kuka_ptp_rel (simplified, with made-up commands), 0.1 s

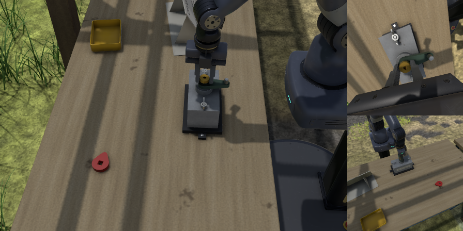R joints -14 29 101 0 49 -72, 439 90 137, 0 0 -100, -100 7 0, 29. Torso joints 564. Base. Camera 471 964 958, 5 -66 -75, -100 -6 -1

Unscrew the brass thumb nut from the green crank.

PTP_REL {A1 0.00, A2 -0.03, A3 0.04, A4 0.00, A5 -0.04, A6 -13.23}
GRIP(0.0)
